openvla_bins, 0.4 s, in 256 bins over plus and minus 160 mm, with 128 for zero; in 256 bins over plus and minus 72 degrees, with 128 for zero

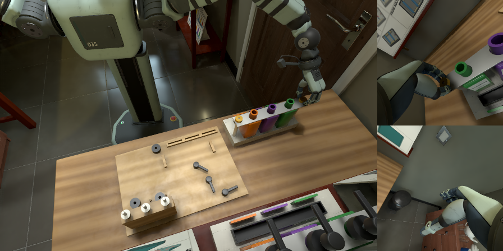R -617 -77 425, 4 54 84, -22 83 -52, 81, tips 13 -10 103, 18 89 104, 3 90 105, -11 90 102. L 408 -96 761, 2 53 85, -50 -73 47, 18, tips 14 -24 104, 20 -55 106, 5 -54 104, -8 -34 54. Base. Camera 1536, -3 -54 -84

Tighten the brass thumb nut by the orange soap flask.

128 128 128 128 128 128 255 128 128 128 128 128 128 128 128 128 128 128 128 128 128 127 128 143 151 6 127 126 126 127 130 126 128 130 127 128 128 127 128 128 128
